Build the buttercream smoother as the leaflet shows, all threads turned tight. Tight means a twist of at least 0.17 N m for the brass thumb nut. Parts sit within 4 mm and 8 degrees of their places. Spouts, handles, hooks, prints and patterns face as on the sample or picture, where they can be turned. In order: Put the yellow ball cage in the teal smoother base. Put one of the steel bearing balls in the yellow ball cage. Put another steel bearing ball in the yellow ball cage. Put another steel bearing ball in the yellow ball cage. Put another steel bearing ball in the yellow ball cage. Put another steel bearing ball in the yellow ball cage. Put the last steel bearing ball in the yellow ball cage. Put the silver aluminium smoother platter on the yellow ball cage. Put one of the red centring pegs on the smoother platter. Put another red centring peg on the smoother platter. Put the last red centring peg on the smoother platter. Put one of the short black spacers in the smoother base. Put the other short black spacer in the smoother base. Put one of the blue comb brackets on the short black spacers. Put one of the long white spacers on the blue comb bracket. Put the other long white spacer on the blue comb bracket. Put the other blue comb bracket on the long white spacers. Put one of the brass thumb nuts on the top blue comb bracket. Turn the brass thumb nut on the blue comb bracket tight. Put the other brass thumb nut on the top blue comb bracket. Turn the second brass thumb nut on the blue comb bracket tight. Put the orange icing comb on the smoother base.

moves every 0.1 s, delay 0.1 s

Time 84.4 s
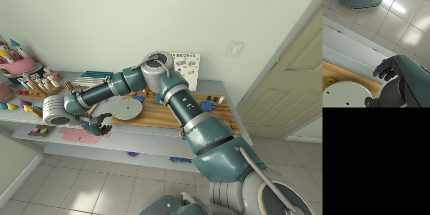C546 R437609330526552582485586451046t515518624i521576625m504580625r488581621l472576609e499543326 E471546

R503513507t500504500i500494500m500493500r500489500l500496500
R503514507t500503500m500495500r500495500
R503515507501501500500t500503499i500497499m500499499r500497500
R503516508t501516496i499492498m500495499
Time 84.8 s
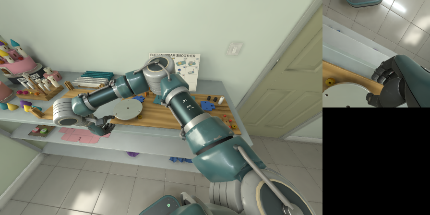C546 R438615333526552582485586451028t515525625i521567626m504569625r488568621l472569609e501546327 E471546

R503516508t500502500i500498500m500499500
R503515508t501509498i500495499m500497500
R503514507t499493502i500504501m500500501
R503513506
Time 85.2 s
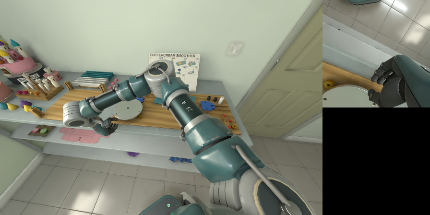C546 R439621336527551582484586452016t516533623i521562625m504566625r488567621l472569609e502550328 E471546

R503511505500500499500
R502509504
R501508504
R501506502
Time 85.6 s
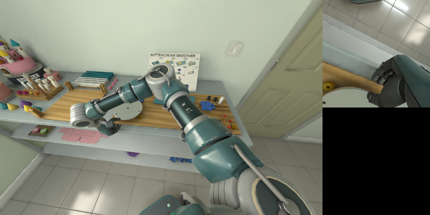C546 R441626339527551582485586451024t515528625i521566625m504566626r488567621l472569609e502553328 E471546

R501504502
R500503500
R500502500
R500501499
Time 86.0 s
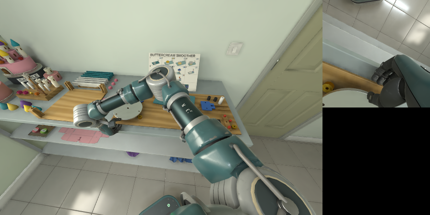C546 R441628340527551582485586451024t515528625i521566625m504566626r488567621l472569609e502554328 E471546

hold
hold
hold
R501499504
R503499510
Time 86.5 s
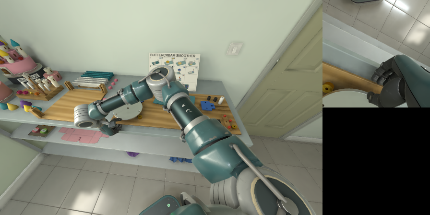C546 R441629341527551582485586451024t515528625i521566625m504566626r488567621l472569609e503554329 E471546

R505499514
R505500515e506497502
R505500515
R504499514
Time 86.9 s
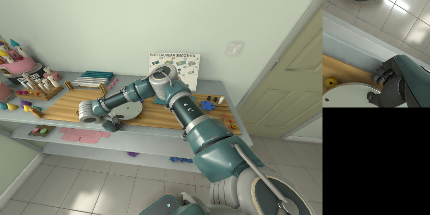C546 R443628347527551582485586451024t515528625i521566625m504566626r488567621l472569609e505553329 E471546

R504499512
R504500510
hold
R501500501
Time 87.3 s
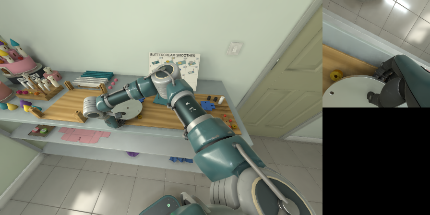C546 R445628352527551582485586451024t515528625i521566625m504566626r488567621l472569609e507553330 E471546

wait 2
Rt500506500i500495500m500494500r500495500l500495500
hold
Rt500506500i500495500m500494500r500495500l500495500
Rt500505500i500495500m500494500r500495500l501500500
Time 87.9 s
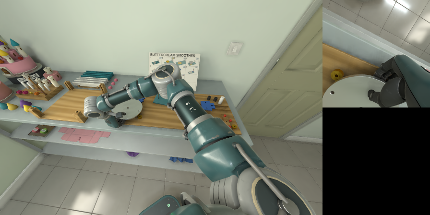C546 R445628352527551582485586451014t515533625i521562625m504561626r488562622l472566609e507553330 E471546

Rt500505500i500495500m500494500r500495500
Rt500505500i500494500m500496500r499500500
Rt501508497i500496498m500497498r500498499l500499500
Rt503524490i499488495m500493496r500496498
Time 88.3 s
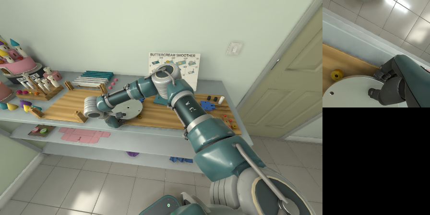C546 R445628352528551582485586451006t515536625i521557625m504557626r487560622l473565609e507553330 E471546

Rt505536481i499481491m501489494r501494498l500498500
Rt506538478i499480490m501488493r501494498l500497499
R499499498502500500500i499479490m501487493
R499498498505500499500t505537479r501494498
R499497497509500498500
R499495497513500496500
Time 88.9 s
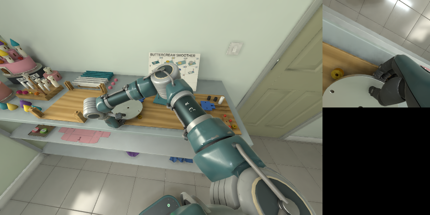C546 R445628352528548583486588454003t516539624i522557625m505557626r488559622l473564609e506553330 E471546

R499494496516500495500
R500493497518500495500
R500493497518500495500e484506493
R500493498518500494500e485510493
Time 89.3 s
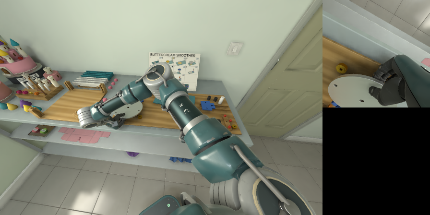C546 R445625352530528591492596473002t516539624i522555624m505556625r488557621l473563608e500552327 E471546

R500492498518501494500i498483492m500489495r500497499
R499491498519501494500
R499488498519500494500
R500486498519500494500t505539477i497485493
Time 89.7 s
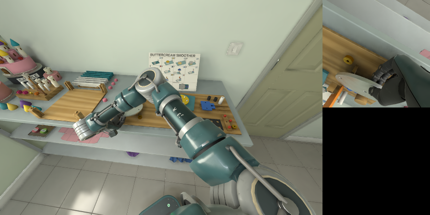C546 R445622352531502595500600498002t516538624i523553623m505555624r488556620l473563608e494554324 E471546

R500485499517500495500e489506493
R500488499514500496500e493510496
R500492499509500497500e496509498
hold
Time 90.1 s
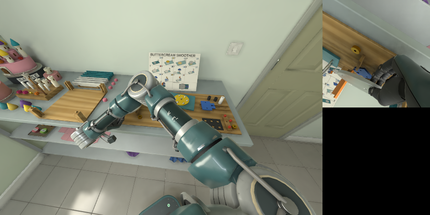C546 R445616352531480593507598519002t516537624i523553623m505555624r488555620l473563608e489556321 E471546

hold
R501499498502500500500
hold
R500499499503500500500
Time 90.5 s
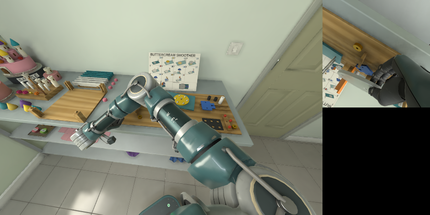C546 R444615351530476592508597522002t516537624i523553623m505555624r488555620l473563608e489557321 E471546

hold
R500498499m499490496
R502498499
R507498497
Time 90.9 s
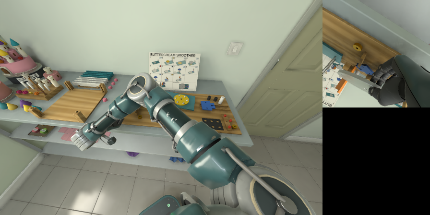C546 R444615351530475592507597524002t516537624i523553623m505555624r488555620l473563608e488557321 E471546

R515498495500500500500
R530498491499499500500
R543498489499499501500
R552498488499499501500
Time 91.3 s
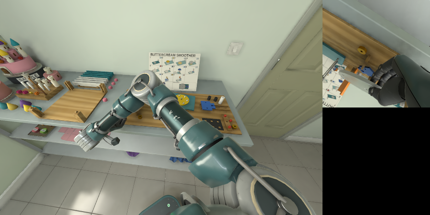C546 R451615350530477593507597522002t516537624i523553623m503555624r488554620l473563608e493555323 E471546

R555497489498499501500
R556498490497498501500
R556497493498498501500
R556497496498499501500e546488511
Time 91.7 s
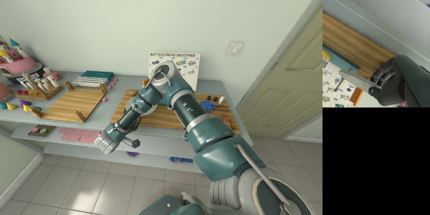C546 R471615346527482594505598517002t516537624i523553623m503555624r488554620l473563608e509552331 E471546

R556497499498499500500e549486509
R555498503497499501500e552486505
R554498508497499501500
R552498515498499501500e569491498
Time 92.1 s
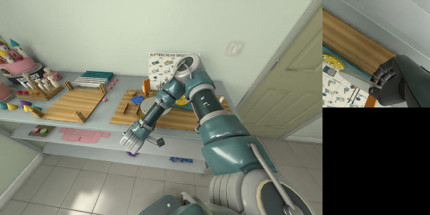C546 R494615346525488596503599512002t516537624i523553623m503555624r488555620l473563608e529547334 E471546

R550497521498498501500e583504491
R546498528498498501500e591514483
R543497534498498501500e590519473
R540497537498498501500t505540476m502490496e580520466
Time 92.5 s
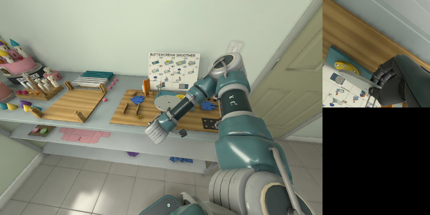C546 R514615354523494597501600506002t516537624i523553623m503555624r488555620l473563608e560547331 E471546

R539497538498498501500e568522462
R537501537e556521464
R534506533499499500500
R522510522
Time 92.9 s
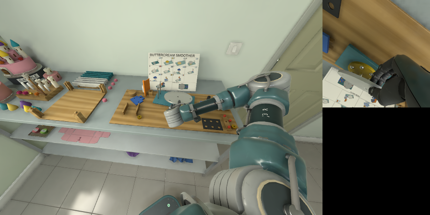C546 R529615370521499598499600502002t516538624i523554623m505555624r488555620l473563608e587555317 E471546

R510510511500499501500
R501510502497499501500
R500506500493499501500
R500502499490500501500
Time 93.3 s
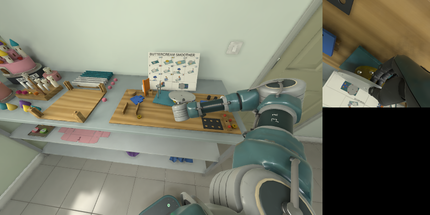C546 R536619376520502598499600498002t516538624i523554623m505555625r488555620l473563608e592556313 E471546

R500500499488500502500
R499499499488499502500
R499498499489499501500
hold
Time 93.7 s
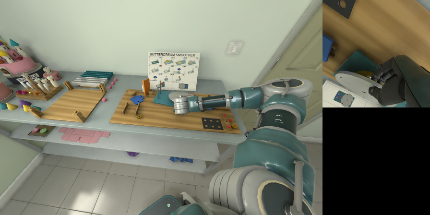C546 R536621376519519596497598481001t516538624i523554624m505555625r488555620l473563608e594555312 E471546

R499498498498500500500i497482492
hold
hold
R499499499i501484493
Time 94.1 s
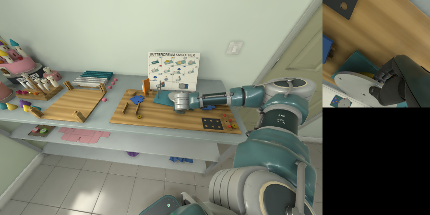C546 R536621376519525595496597475001t515539623i518555624m505555625r488556620l473563608e594554311 E471546

hold
hold
hold
hold
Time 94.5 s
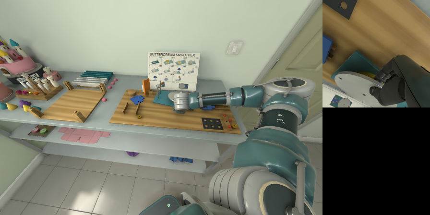C546 R536621377519525595497597476001t514539623i517555624m505555625r488556620l473563608e594554312 E471546

hold
hold
hold
R501500499502500500500
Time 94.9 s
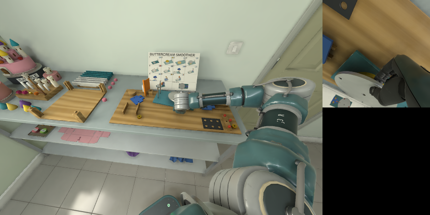C546 R536621377519525595497597476001t514539623i517555624m505555625r488556620l473563608e594554312 E471546

R501502500503500500500
R501504499504500500500
R500504498504500500500
R499504497
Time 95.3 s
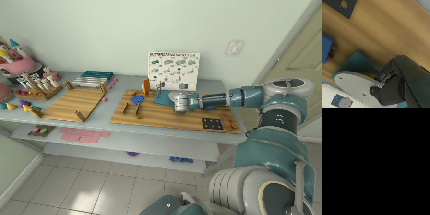C546 R536622377519522596497598478001t514539623i517555624m505555625r488556620l473563608e594555312 E471546

R499504496502500500500
R499504496
R500505496499500500500
R500504497495500501500
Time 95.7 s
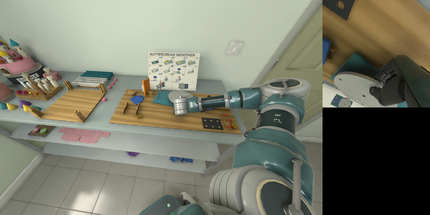C546 R536624376519519596497598481001t514539623i517555624m505555625r488556620l473563608e593556312 E471546

R499503498492500502500
R499502498490500503500t505538477i503482492m500489494
R499502498488500503500
R500501498487500503500
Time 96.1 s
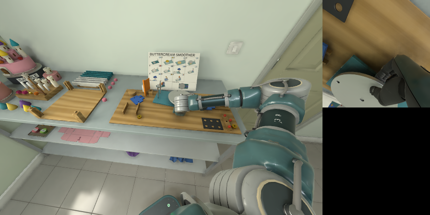C546 R536626376519529594495596472001t514540623i517557624m504556625r488556621l473563608e593555312 E471546

R499500498488500502500t505536478i502480491
R499500498492500502500m501487493r500495498
hold
R500500497
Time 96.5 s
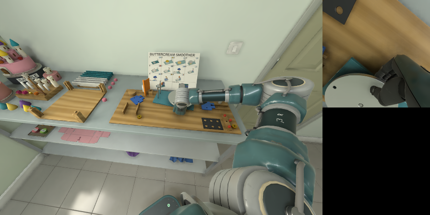C546 R536627376518543589493590458001t514541623i518557625m504557626r488559622l472564609e593554312 E471546

hold
hold
hold
R500499498501500500500t506535479m501486493r501493497l500498500
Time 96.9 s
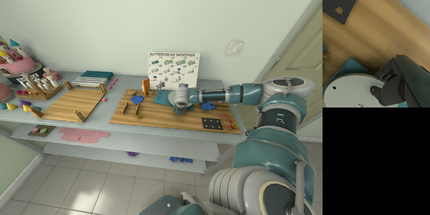C546 R536627376518543588492590457001t514541623i518557625m503557626r487559622l472564609e593554312 E471546

hold
hold
hold
R500499498501500500500
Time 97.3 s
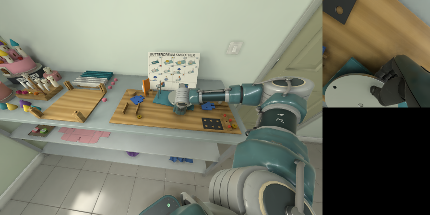C546 R536627376518542589493591458001t514541623i518558625m502557626r487559622l472563609e593554312 E471546

hold
Rt506535480l500497500
hold
hold
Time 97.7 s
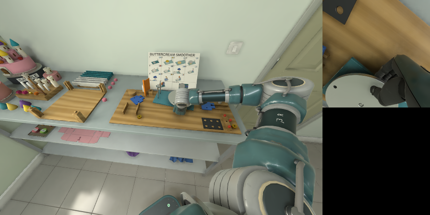C546 R536627376518541589494591459001t514541623i518558625m502557626r487558622l472563609e593554312 E471546

R499499499499500501500t503519492i501489496m502493497r500497499l500499500
Rt500501500i500500501m500500501r500501500l500501500
Rt500499500i500501500m500501500
R500499499t500499499i499501499m499501499r500501500l500502500
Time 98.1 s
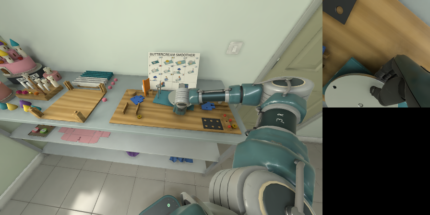C546 R536627376518542589493591459003t514540623i519559626m503558627r487559622l472563609e593554312 E471546

R500499499500500500500t500499499i500502499m500502499r500501499l500502500
Rt500498500i500502500m500502500r500502499l500503500
Rt500497500i500503500m500503499r500504499l500504499
Ri499503500m499503499
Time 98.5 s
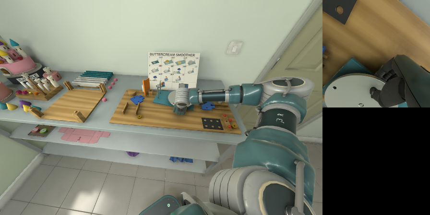C546 R536627376518542589493591458008t514538623i518561625m502561626r487562622l472567609e593554312 E471546

R499499496i500501500l500501500
R498500492498500501500i500499500r500499501l500498500
R498501487r500497501l500496500
R497501482t501498501i501498500m501500500l500496500
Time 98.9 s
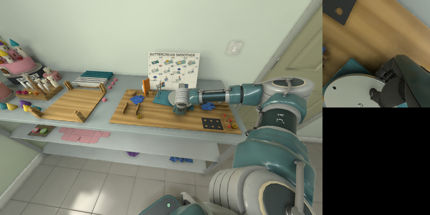C546 R536627375518543589493590458013t513535623i518563625m502563625r487565621l472569609e593554312 E471546

R496500479t501497501i502499500m502499500
R495499479t501497501i502500500
R496496482
R496492485i501500500
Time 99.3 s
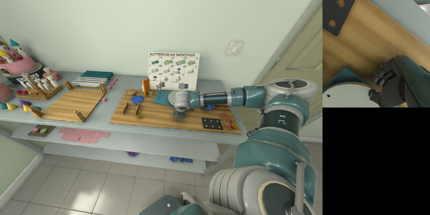C546 R534628368517544588492590457014t514533623i520561625m503563625r487562622l472565609e595555311 E471546

R495483484
R492473477
R490465472
R488462470
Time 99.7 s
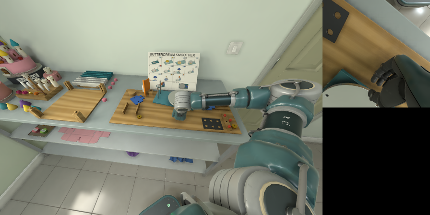C546 R532622361517544588492590457015t515532624i521562625m503562625r487562622l472565609e596554309 E471546

R490467474
R493477481
R496487489
hold
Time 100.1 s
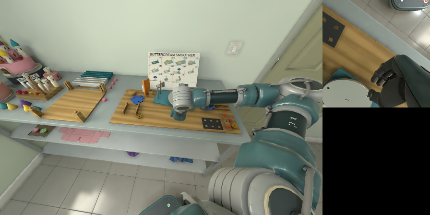C546 R529609352517544588492590457015t515532624i521562625m503562625r487562622l472565609e597553309 E471546

hold
R500500499
hold
Rt500499501
Rt500495502i500507502m501496498r500499499
Rt500482503i499521503m501485485r501489492l502495498
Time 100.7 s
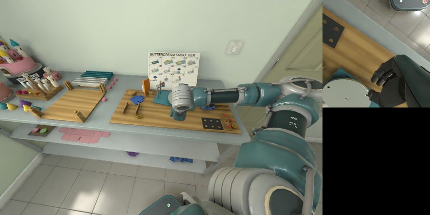C546 R529608351517544588492590457015t514532624i521562625m503562625r487562622l472565609e597552309 E471546

Rt500468501i496534501m502480467r502480474l506480487
Rt501464497i495534496m502489460r503479457l507475471
Rt501474496i496522495m501498469r502490459l504482462
Rm500501484r500500475l501495467
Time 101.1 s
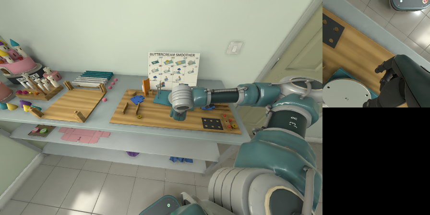C546 R529608351517544588492590457053t515501626i517596627m506542591r489540593l478544594e597552309 E471546

Rm500500493r500502492l500500484
Rr500500498l500501493
Rr500500498
hold
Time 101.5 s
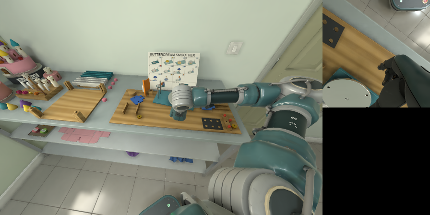C546 R529608351517544588492590457071t515488623i515603625m506544574r490540568l479539561e597552309 E471546

Rl500500499
Rr500501499
B501498498
Rr500500499 B502492493
B504483485
B507473476
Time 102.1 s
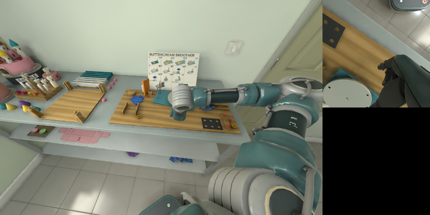C546 R529607351517544588493590457071t515488623i515603625m506544574r490540567l479539560e597552309 E471546

B509464468
B510457462
B510453459
B511451457
